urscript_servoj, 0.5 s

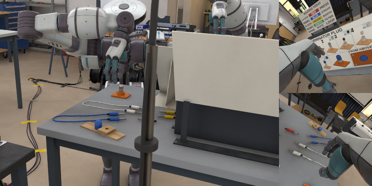R joints 155 30 -88 119 -99 107 -70, 661 -8 123, -1 0 -100, 90 -44 -1, 46, tips 21 25 153, 34 91 155, 10 91 155. L joints 145 85 -48 120 98 -108 36, 500 448 288, 1 0 -100, -100 0 -1, 119, tips 22 14 152, 30 -130 154, 6 -130 154. Torso joints 193. Base. Camera 2045 73 515, -95 2 -32, 1 100 3
servoj([2.7015, 0.5175, -1.5342, 2.0688, -1.7208, 1.8655, -1.2168]) # right
rq_move(156) # right
set_thumb([0.021, 0.025, 0.153]) # right
set_index([0.034, 0.091, 0.155]) # right
set_middle([0.010, 0.091, 0.155]) # right
servoj([2.5363, 1.4813, -0.8316, 2.0967, 1.7164, -1.8834, 0.6248]) # left
rq_move(0) # left
set_thumb([0.022, 0.014, 0.152]) # left
set_index([0.030, -0.130, 0.154]) # left
set_middle([0.006, -0.130, 0.154]) # left
set_torso([0.193])
set_base([0.000, 0.000, 0.0000])

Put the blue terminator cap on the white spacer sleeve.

servoj([2.6730, 0.4701, -1.6058, 1.7637, -1.8208, 1.8339, -1.3224]) # right
servoj([2.5378, 1.4798, -0.8305, 2.0955, 1.7171, -1.8853, 0.6253]) # left
